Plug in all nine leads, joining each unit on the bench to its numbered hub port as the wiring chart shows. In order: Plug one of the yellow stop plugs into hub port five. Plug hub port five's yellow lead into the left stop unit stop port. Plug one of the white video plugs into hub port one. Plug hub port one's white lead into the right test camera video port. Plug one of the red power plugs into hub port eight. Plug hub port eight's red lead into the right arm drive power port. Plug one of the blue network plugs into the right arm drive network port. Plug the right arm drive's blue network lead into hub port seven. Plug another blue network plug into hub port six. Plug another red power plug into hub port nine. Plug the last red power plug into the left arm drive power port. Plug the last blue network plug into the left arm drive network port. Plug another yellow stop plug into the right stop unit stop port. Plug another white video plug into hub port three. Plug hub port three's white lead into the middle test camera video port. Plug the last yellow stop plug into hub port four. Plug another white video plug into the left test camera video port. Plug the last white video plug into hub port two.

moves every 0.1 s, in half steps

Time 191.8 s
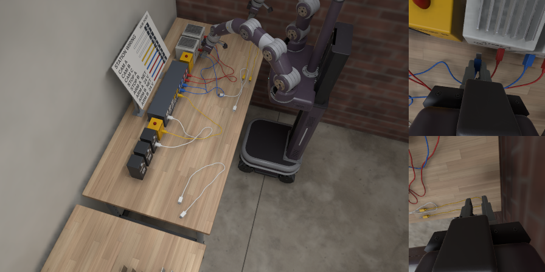C558 R567846668479598506529500596024e617743628 L497877625467594510530500595015e556783576

L490504502
L494500500
hold
hold
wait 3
L500498496
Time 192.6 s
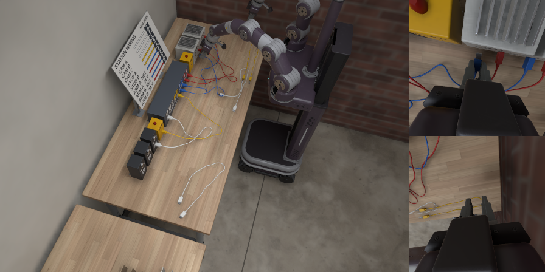C558 R567846668479598506529500596024e617743628 L496877625467594510530500595015e555784577

L500498494
hold
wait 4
L499498498
L494498500499500498500
L492498501
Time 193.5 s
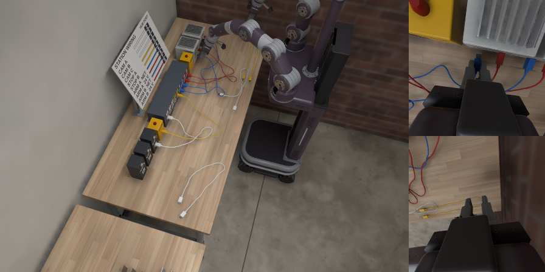C558 R567846668479598506529500596024e617743628 L495877625468594510530500595015e554785577

L490500502
L490498502
L491498499
L491498499
L490496502
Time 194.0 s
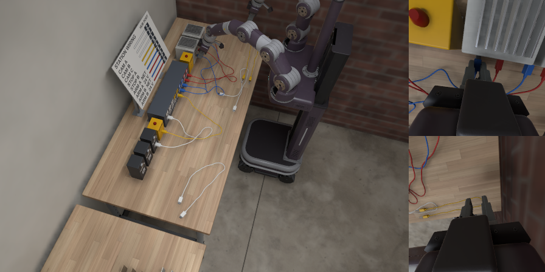C558 R567846668479598506529500596024e617743628 L492877626468594510530500595015e552787577

L488498503
L486498503
L486498503503500503500
L482498503
L480498504
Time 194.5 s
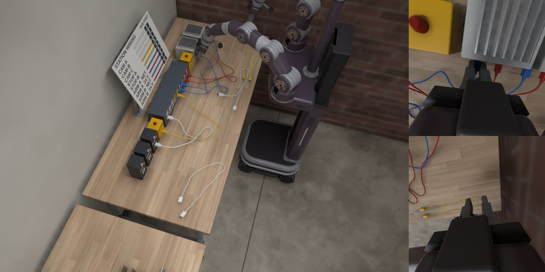C558 R567846668479598506529500596024e617743628 L490877627468594510530500595015e551789578

L480498504502500506500
L478498504
L474498506
L496502500500500500500
L496500500501500504500
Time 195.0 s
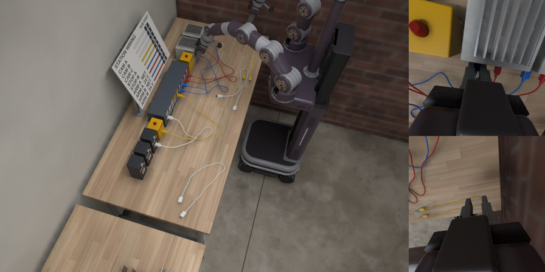C558 R568846668479597506529500596024e617743628 L490877627469595510530500595015e550790578

hold
hold
hold
hold
L499498498501500504500
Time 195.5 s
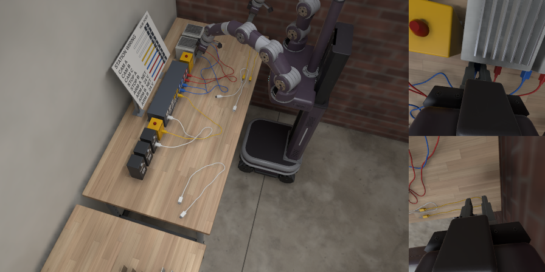C558 R567846668479598506529500596024e617743628 L490877627468594510530500595015e551789578

L503498497
L505498496
hold
hold
L505498496500500500510
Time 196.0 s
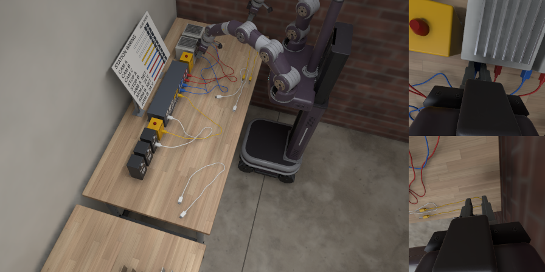C558 R567846668479598506529500596024e617743628 L490877627467594511530500595015e551788577

L505498496500500500509
L504496499
hold
hold
hold
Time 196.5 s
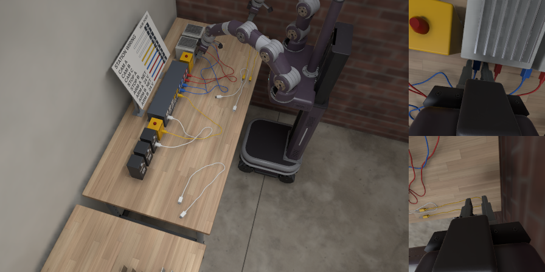C558 R567846668479598506529500596024e617743628 L490877627467594511530500595024e552788577

hold
R503502492 L505486496
R505506485500498500500 L508472493
R506508483500492500500 L514460481
R503508481501484502503e499498503 L518454465499500498500
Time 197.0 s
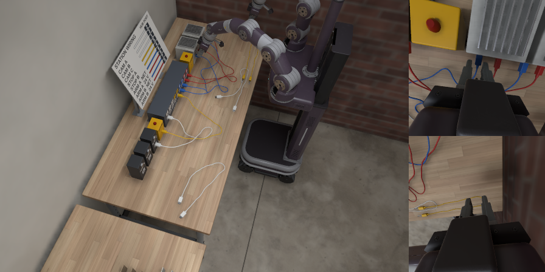C558 R568848666479598505525500597024e617743628 L492871624467594511530500595024e553783575

R503508481501474504500e499498503 L522454442
R505508479501466504500e501502502 L526458423499498496500
R505508479501464504500e501504502 L529468411
R505506479499464503500e498502505 L529476409499500496500
R505508481499464503500e493498509 L527480405498500494500e510476470
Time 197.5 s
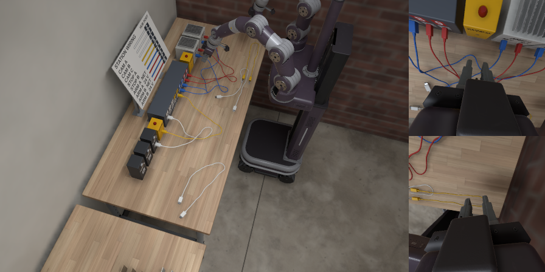C558 R568850661476597499496500600027e617743629 L499862605468594511530500595024e560766562

R505508481500464504500 L526482404e524462445
R505508481500462504500 L528482403499500496500e527460444
R507508480499462503500 L528480403498500494500e524464447
R506508483501464502500 L527480405
R506508483499464503500 L527482405497498497500
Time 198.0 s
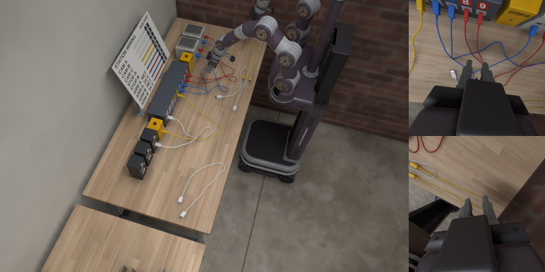C558 R570853656475596489461500592027e616744630 L506857579471595510530499595024e567756547

R507508480499462503500 L527484405496498495500
R508508482499464503500e491502510 L527482405
R508508482499464503500e492504512 L527482405499500496500
R508510482499464503500e492506512 L529482405498500494500
R509510484499464503500e491508510 L529482405
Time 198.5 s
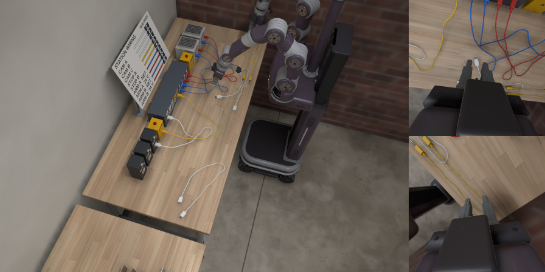C558 R572856651479595478429500570027e614746633 L513852551475596509530499595024e576749534

R509508484499464503500e491506510 L526482404497498497500
R509508484496464501500e488506509 L527484405496498495500e525484471
R509508484496464501500e487506511 L526484408
R509510484498464501500 L524484413497500497500
R509508486498464501500 L524486424496500495500
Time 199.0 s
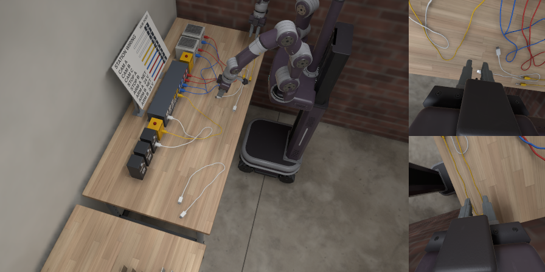C558 R574859647487594470409500541027e611747636 L520847527477597508530499595024e584745526

R507508486498472501500 L516490442
R506510487498480501500 L511494461497498497500
R505506491 L505496481
R503500497500498500500
hold
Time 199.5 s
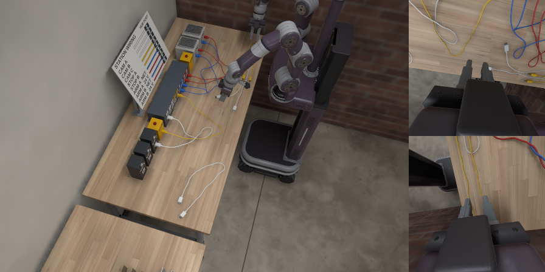C558 R575861644490594467404500529027e609749636 L522846520479598506529500596024e586744524

L502498499500500500500
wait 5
R500500500 L500500500
hold
hold
hold
B500503500
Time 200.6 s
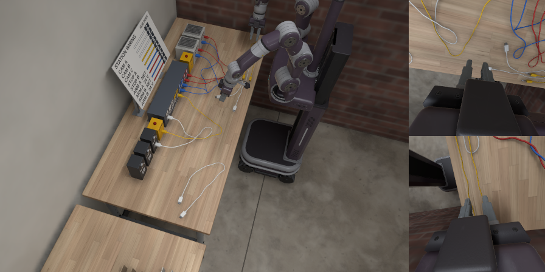C558 R575861644490594467404500529027e609749637 L522846520479598506529500596024e586744524

B500512500
L501500497 B500525500
B501538500
B501548500
B501556500
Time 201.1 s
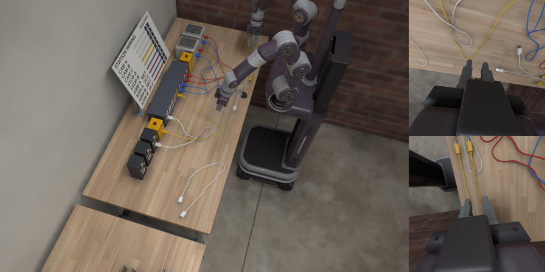C558 R569861626490594467404500529027e604749621 L516846502479598506529500596024e581744509

B501559500
B501559499
B501558499
B501553500
B501545500
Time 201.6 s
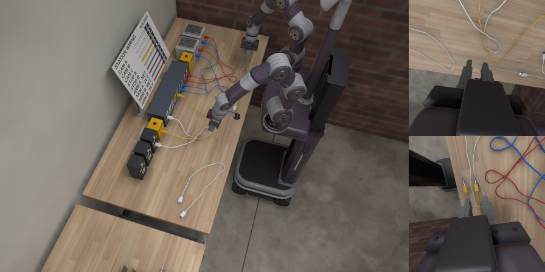C558 R559861596490594467404500529027e594749591 L506846471479598507529500596024e571744479

B500534500
B500522500
hold
hold
hold
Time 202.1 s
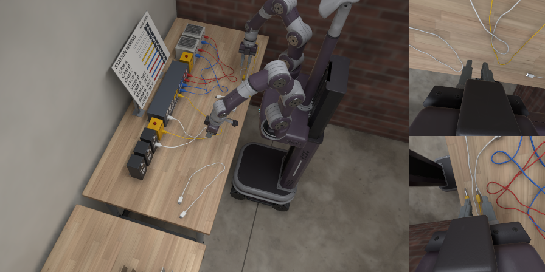C558 R557861589490594467404500529027e591749581 L504846465479598506529500596024e568744469

hold
hold
hold
hold
hold
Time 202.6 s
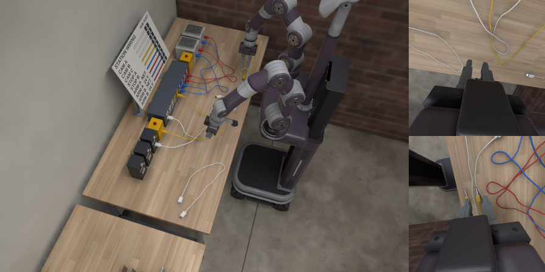C558 R557861589490594467404500529027e591749581 L504846465479598507529500596024e568744469

R503512503
R503524503
R504536505
R505544507500500500497
R506546509
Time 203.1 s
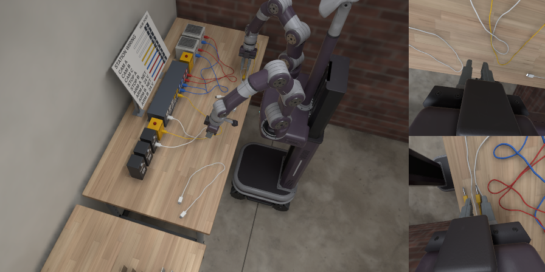C558 R558870590491594467404501529024e587753586 L504846465479598506529500596024e568744469

R506544509
R507546506
R505544507501502502500
R505534507
R504522505
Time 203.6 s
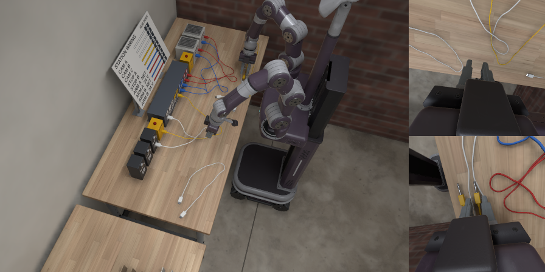C558 R559882592490594467405501530024e582761593 L504846465479598506529500596024e568744469

R503510501
hold
hold
hold
R500500500500500500496
R499504498
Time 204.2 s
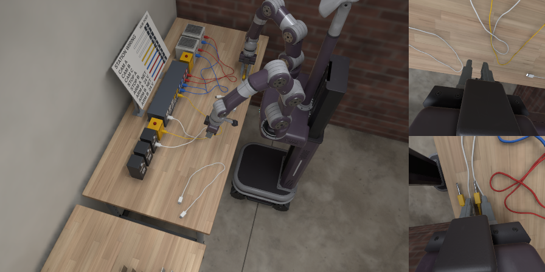C558 R559883592490594467405500530020e582763594 L504846465479598506529500596024e568744469

R499506496
R498508494
R499508496
R501508497
R502510499
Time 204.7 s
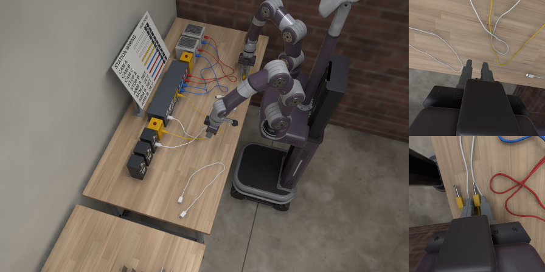C558 R559885591490594467405501530020e580765595 L504846465479598506529500596024e568744469

R500510500
R500510500
R502510499
R502510499
R502498499
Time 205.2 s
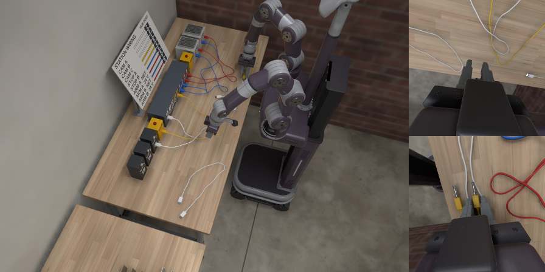C558 R559887591490594467405500530020e579766596 L504846465479598506529500596024e568744469

hold
hold
hold
hold
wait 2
R500498500500500500490
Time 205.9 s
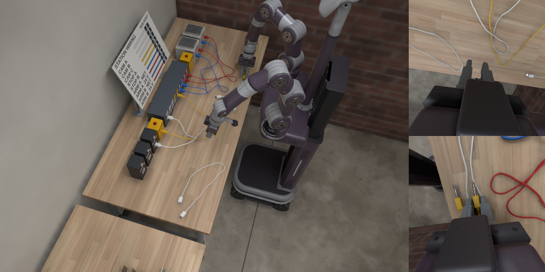C558 R559887591490594467405501530020e580766595 L504846465479598506529500596024e568744469

R502498499500500500490
R502498499500500500487
hold
hold
hold
R502486499
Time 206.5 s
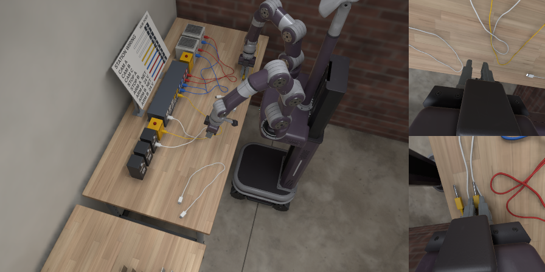C558 R559887591490594467405501530013e580766595 L504846465479598506529500596024e568744469

R500472500500502500500
R496460500500508500500
R489454500500516500500
R477454501500526500500
R467460503498532501500
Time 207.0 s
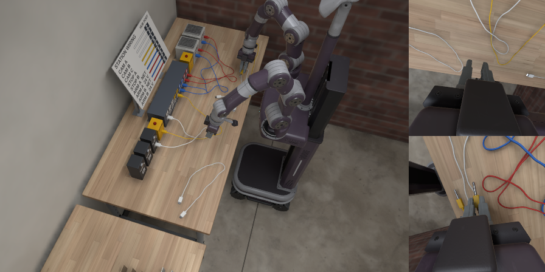C558 R555875592485594470411500545013e584758590 L504846465479598506529500596024e568744469

R458468504498534501500
R451474507500536500500
R449478507500536500500
R449484507498538501500
R447488508499538503500
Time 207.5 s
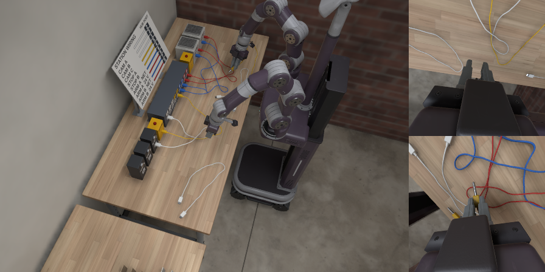C558 R541870594476594476432501573013e582755586 L504846465479598506529500596024e568744469

R445490509501536502500
R447492508501536502500
R447492508499536503500
R448492510499536503500
R448494510500536500500
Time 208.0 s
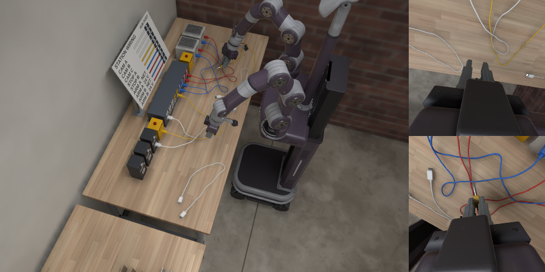C558 R526868597469594486462501592013e577755584 L504846465479598506529500596024e568744469

R448494510500536500500
R449494507501536502500
R450494509501536502500
R450494509500538500500
R450498509500538500500
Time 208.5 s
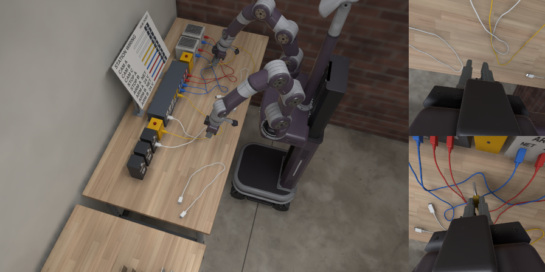C558 R512868599467594497493501600013e569756583 L504846465479598506529500596024e568744469

R451500511501536502500
R451502513501536502500
R455508511500536500500
R462522508500530500500
R469532508503522501500
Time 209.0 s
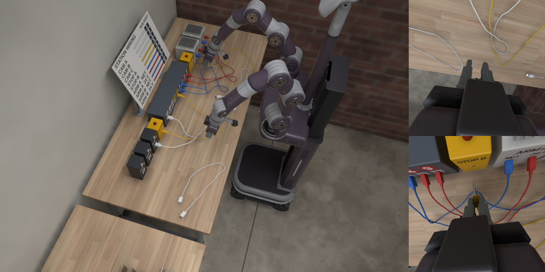C558 R498872602468594509527500596013e558761582 L504846465479598506529500596024e568744469

R480530508503512501500
R485524506
R487514505
R491504504
R494498502
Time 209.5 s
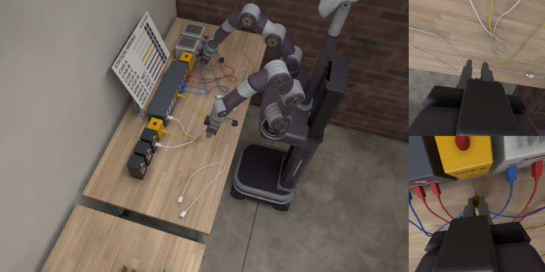C558 R493877603468594510530500595013e553766583 L504846465479598506529500596024e568744469

hold
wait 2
R499498503
R493498505
R491498506
R493498503
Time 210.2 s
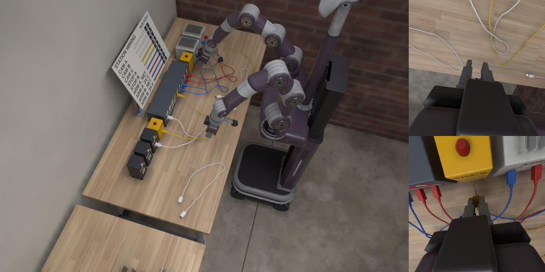C558 R492877604468594510530500595013e552767583 L504846465479598506529500596024e568744469

R493498503
R491496504
R491496504
R493498503
R489498504
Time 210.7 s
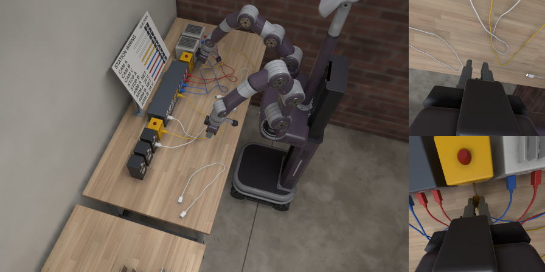C558 R490877605468594510530500595013e551769584 L504846465479598506529500596024e568744469

R485496506
R487496505
R491494504
R489494504
R485494506
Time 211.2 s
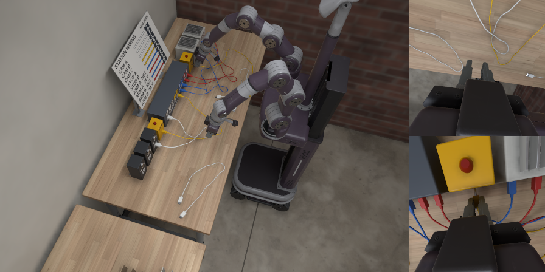C558 R487877605469595510530500595013e550771584 L504846465479598507529500596024e568744469

R481494507
R483496507
R481494507
R478494509503500507500
R474496510
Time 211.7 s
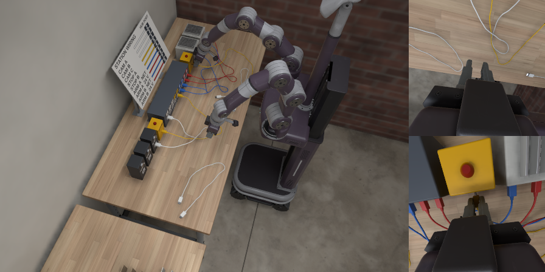C558 R486877606469595510530500596013e549772584 L505846464479597507529500596024e568744469

R470494512
R468494511501502508500
R496502501500500500500
hold
hold
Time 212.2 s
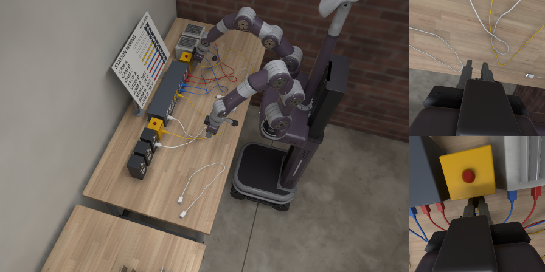C558 R484877606469595510530500596013e549772584 L504846465479598506529500596024e568744469

hold
hold
hold
R509502496
R516502496
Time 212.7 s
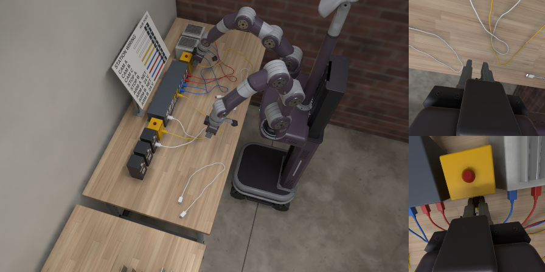C558 R484877606468594510530500596013e549772584 L504846465479598506529500596024e568744469

hold
hold
hold
hold
hold
R511502496500500500500
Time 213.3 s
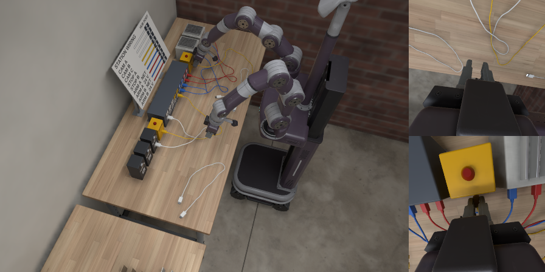C558 R485877606468594510530500596013e549771584 L504846465479598506529500596024e568744469

R511504496501500504500
R506502498501500502500
R502502499
R496502501498500501500
R493502503
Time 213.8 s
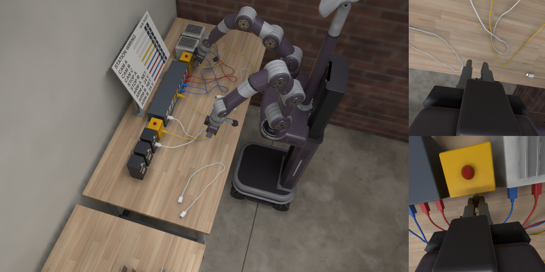C558 R485877606466593511530500595013e549772584 L504846465479598507529500596024e568744469

R489502504501500502500
R483502505
R479502506501500504500
R479502506
R477502507
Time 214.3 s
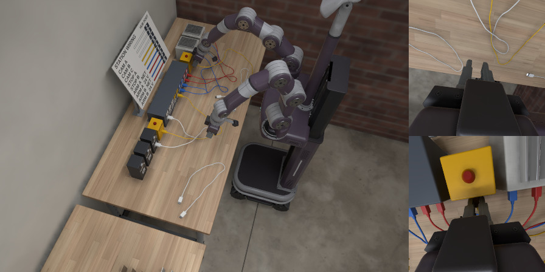C558 R484877606466594511530500595013e549773584 L505846464479597507529500596024e568744469

R473502508
R496502501500500500500
R496502501501500504500
hold
hold
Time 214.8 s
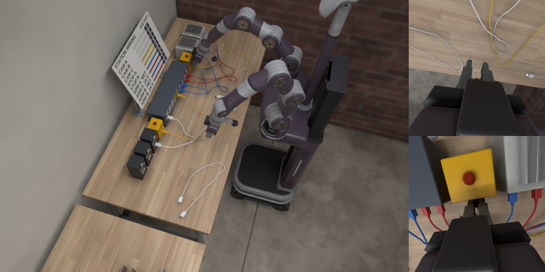C558 R483877607466593511530500595013e549773584 L504846465479598506529500596024e568744469

hold
hold
hold
R500502500501500504500
R506502498
R507502497
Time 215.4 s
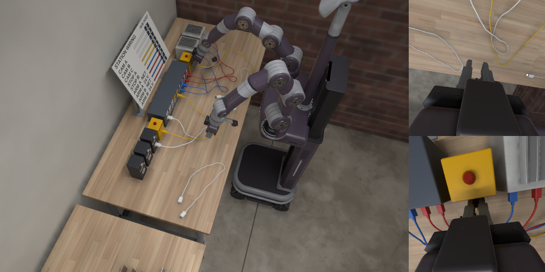C558 R483878607465593512530499595013e549772584 L504846465479598506529500596024e568744469

hold
hold
R504496499
hold
hold
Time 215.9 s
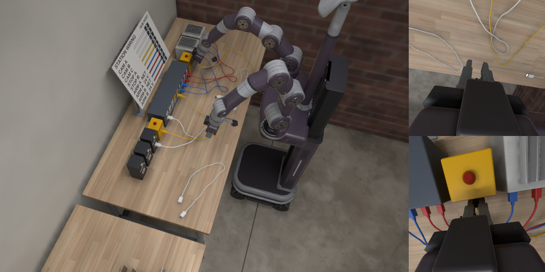C558 R483878607465593511530500595013e549772584 L504846465479598506529500596024e568744469

hold
R504498499501500502510
R504498499501500502509
hold
hold
hold
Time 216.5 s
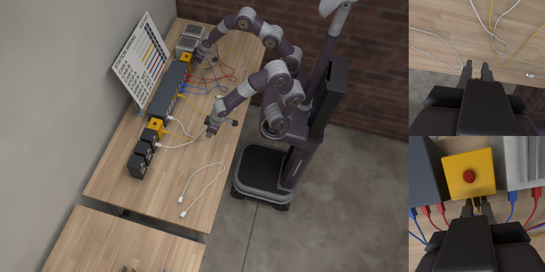C558 R483877606464593512530499595022e549772584 L504846465479598506529500596024e568744469

hold
hold
R508488499 L504502511501498502500
R514476499e506492500 L508504525501496502500e498492505
R525462499497500499500e525472497 L513508542501492502500e493490509
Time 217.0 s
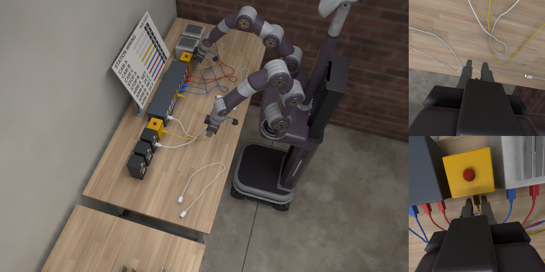C558 R485875606464593512530499595022e551770584 L504847467478597506528500596024e568743470

R536452499497500497500e533460496 L514512557501490502504e494492513
R558450500498500494500e542450496 L515516571501490504500
R577450504500498494500 L519520585501490504500
R587458508498498494500 L521520591501490504500
R592464509497500493500 L522520593503490503500
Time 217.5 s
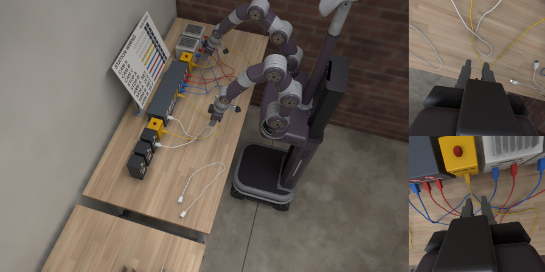C558 R501862607467594510529500596022e564756583 L509852488475597503518501598028e567743475

R594468508497500493500 L520520593503490503500
R594470508497500493500 L519522591503492503500
R594472510499500492500 L519522591503492503500
R596472509499500492500 L520522593503490503500
R595472507497500493500 L520522593503490503500
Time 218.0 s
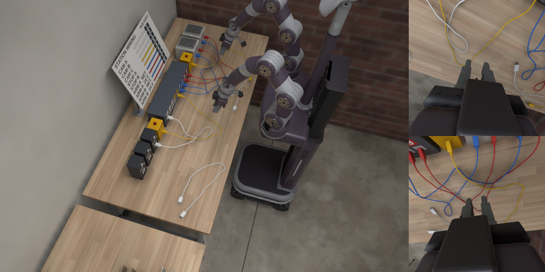C558 R527854610473596508529500596022e582746581 L513858513472596501508501600028e564748486

R595472507497500493500 L521520591503490503500
R587474508499500492500 L519520591503490503500
R578476506499500492500 L519522591503490503500
R558482505499500492500 L518526590503490503500
R538488502 L518532588503492503500
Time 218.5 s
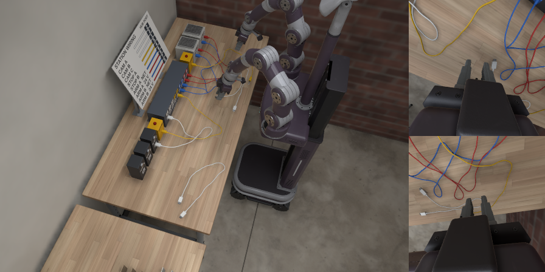C558 R547847612477597506530501596022e596740576 L518864536469595499499501600028e562757502

R518494502499500496500 L515542582501492504500
R506498500 L515552569501490502500
L510554546503490501500
Re498502501 L504550522503490503500e493536537
L502538506501492504500
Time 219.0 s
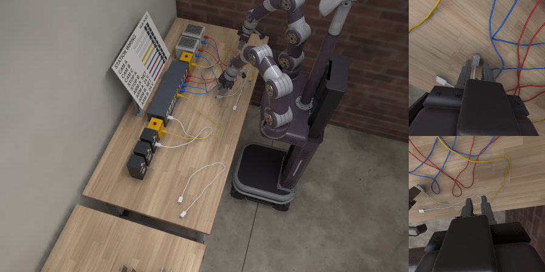C558 R550847613479598505529501596022e597740575 L522877554467594496489501599028e560769518

L501526497501496504500
L501512497503498501500
hold
L501498497
hold
hold
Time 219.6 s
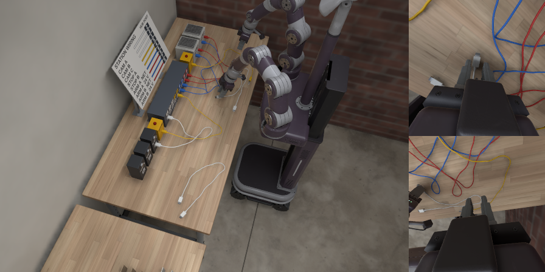C558 R550847613479598505529501596022e597740575 L522882554466594495486500599028e560772519

hold
hold
R500496496 L499498496
hold
R500498496 L501498497
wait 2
L501502497
